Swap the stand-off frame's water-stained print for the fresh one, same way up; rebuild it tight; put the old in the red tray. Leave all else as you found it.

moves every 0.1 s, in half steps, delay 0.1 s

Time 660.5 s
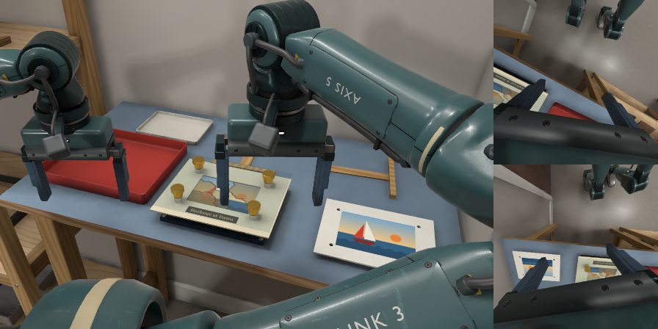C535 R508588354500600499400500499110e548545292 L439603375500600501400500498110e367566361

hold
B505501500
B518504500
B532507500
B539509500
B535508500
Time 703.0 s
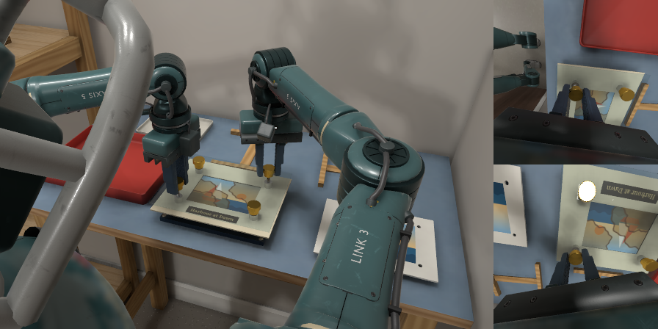C535 R512619414501600501400501496024e538570344 L469619403501600500547500588024e396575389

R518500496499570502500 L484500505500606500500
R522500491502572501500 L478500503500610500500
R525498489502570501500 L478498503501612498500
R526498492500570500500 L477500505501610498500
R526500492500572500500 L477500505500610500500
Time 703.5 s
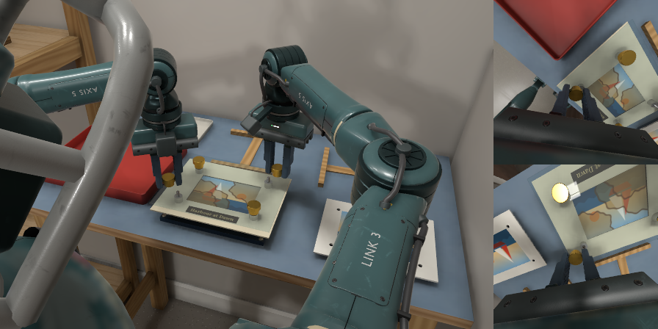C535 R517618412500600501418500558024e543570341 L464618405501600500600500507024e391576389

R524500491500572500500 L477500505500612500500
R526500492502572501500 L477500505501612498500
R526500492502572501500 L477500505501610498500
R524500491500572500500 L479500506500612500500
R522502491500572500500 L479502506500612500500e480498497
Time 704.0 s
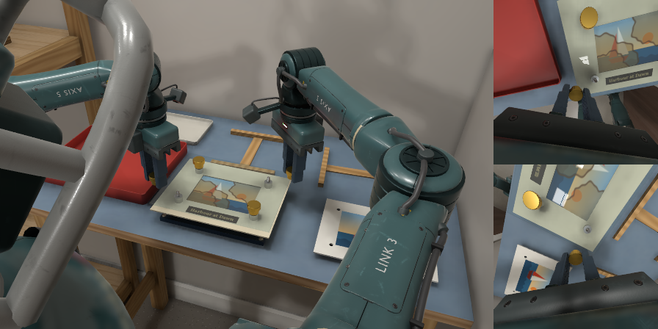C535 R524619410500600501474500596024e548570338 L458618406500600500556500417024e386577388

R517508493502570501500 L484508503501610498500e484500497
R509516497502568501500e508504494 L491516501501606498500e491506497
R504518499499548502500 L496518501500574500500
R502512501500524500500 L500514500500538500500
R501530498 L501530498500516500500
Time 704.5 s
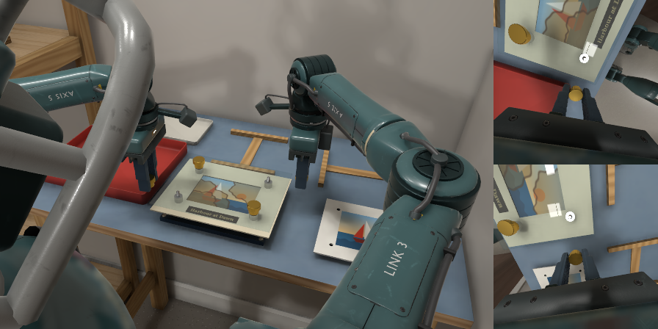C535 R528621409500600500527500596024e550570337 L455621407500600500477500403024e383578388

R500546500500502500500 L500544500
R500556500 L500554500
R500554500 L500554500500500500500
R500540500 L500542500
R500524500 L500524500
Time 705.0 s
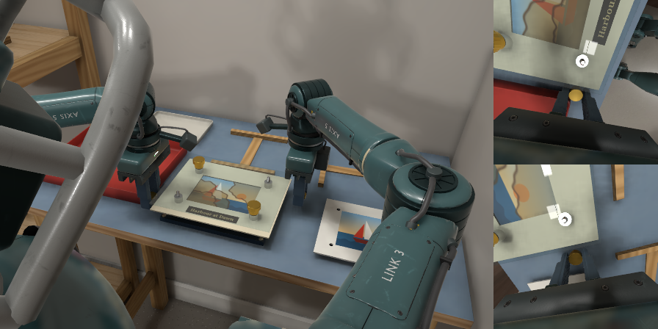C535 R527634409500600500531500595024e550577337 L455634407500600500470500405024e383584387

R500512500 L500510500
L500504500
hold
hold
R500502500500500500518 L500500500500500500518
hold
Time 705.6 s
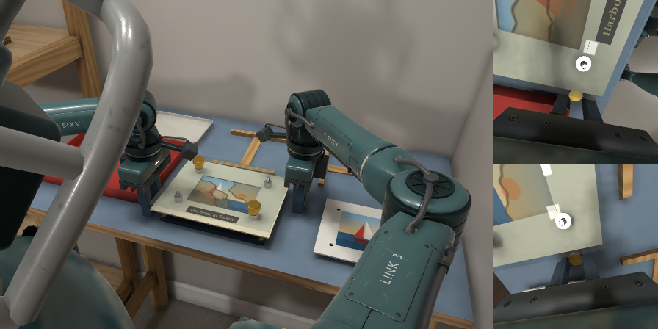C535 R527636409500600500531500595024e550578337 L455636407500600500470500405027e383585387

hold
L500500500
hold
hold
R500486500 L500486500
R500462500 L500462500
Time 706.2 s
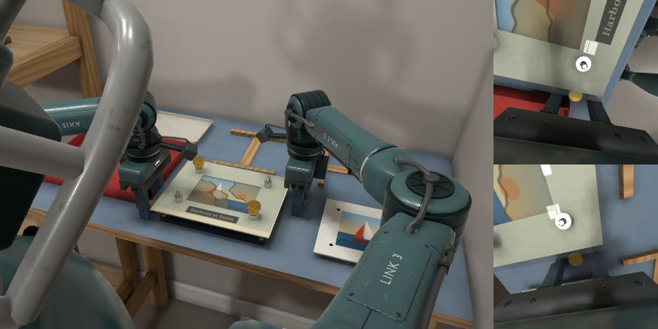C535 R527636409500600500531500595042e551577337 L455636407500600500470500405042e383585387

R500444500 L500446500
R500440500 L500442500
R500450500500524500500 L500450500500514500500
R500468500502564501500 L500466500500542500500
R498476499502592501500 L501476503500560500500
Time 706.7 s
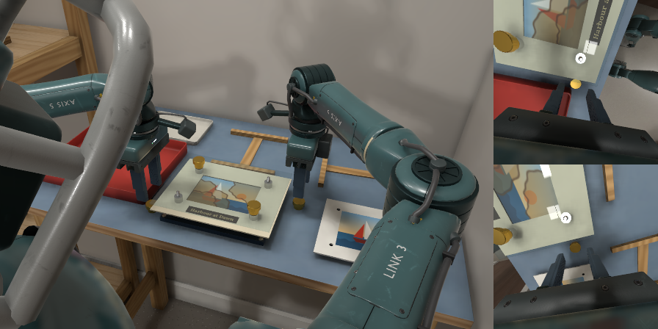C535 R527623409500600500544500590042e550571337 L455623407500600500462500408042e383579388

R495472496500600500500 L506474506500564500500
R486472491500602500500 L513472511500566500500
R477482482502602501500 L521480520500566500500
R468492476502602501500 L529492527500566500500
R463496473501602503500e510486491 L535498533500566500500
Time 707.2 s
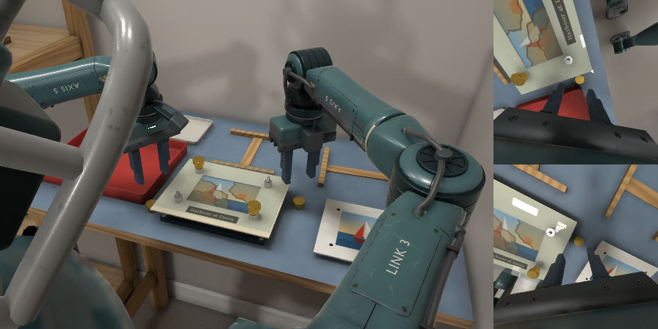C535 R524617406501600501598499518042e551568336 L459617410500600500416500446042e389576388

R460500469501602503500 L537502536500566500500
R460502469500602500500 L537502534501564498500
R460502469500604500500 L537502534501566498500
R460502469501602503500 L537502536503566499500
R462502470501600503500 L535502533503564499500
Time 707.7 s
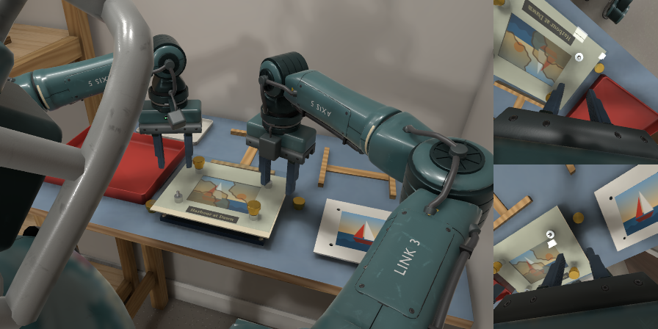C535 R514617399501600501577500436042e553565334 L468617418500600499400500500042e400575389

R463502473499602502500 L536502531500564500500
R469502479499602502500 L529502527500566500500
R478502484502602501500e496484499 L521500520501566498500
R487500489500578500500e497484497 L511500512503550499500
R493498496499538502500 L505500504503524499500
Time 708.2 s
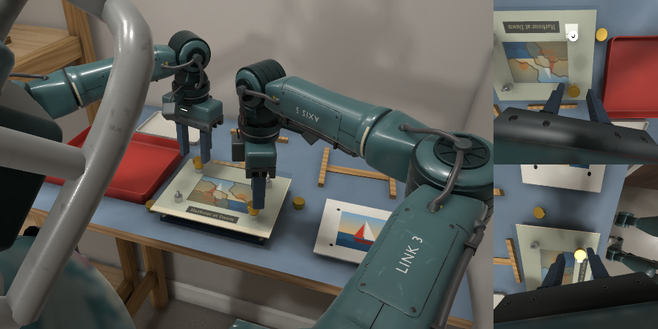C535 R505618391501600501485501401042e552562333 L476617426500600499421501561042e414574387

L502500501500506500500
hold
R500500500500500500500
hold
hold
hold
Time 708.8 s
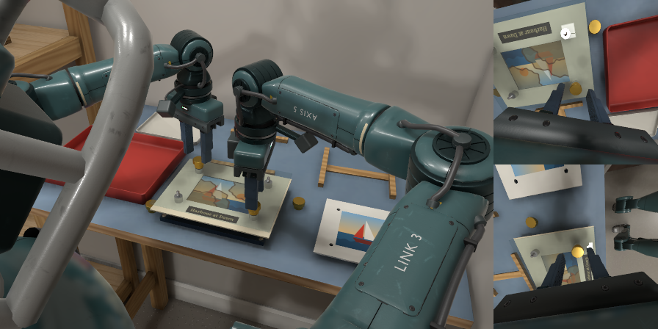C535 R504617391500600501476501403042e552562333 L477617426500600500425500566042e414574387

hold
L497500501
hold
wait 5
R499522496500500500495 L501522503500500500495
R498540493500500500473 L504540506500500500473
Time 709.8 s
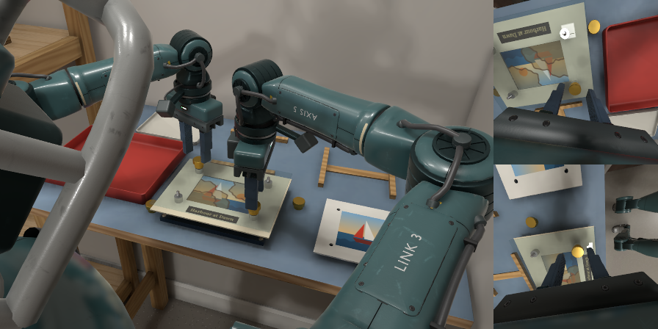C535 R504618391500600501476501403040e552562333 L477618427500600500425500566042e414574387

R499530496 L504530506
R500510500
hold
R500504500500492500500 L499502502502492501500
R500504500498450499500 L499502502502450501500
